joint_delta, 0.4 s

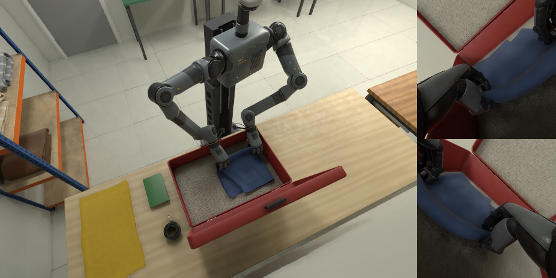R joints 23 100 -91 122 -39 -39 136, 371 -359 51, 13 -1 -99, 98 -12 13, 25, tips 17 25 124, 25 66 125, 6 67 124, -14 66 121. L joints 56 12 -101 96 5 -78 105, 411 -168 49, 12 -3 -99, -96 23 -13, 25, tips 17 -25 124, 25 -66 125, 6 -66 124, -14 -67 121. Torso joints 739. Base. Camera 769 -710 1172, -45 29 -85, 60 80 -4

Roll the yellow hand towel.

R505509496517538511467509t500497500i500505500m500504500r499505500 L497505510514524496485509t500503500i500495500m500495500r500495500
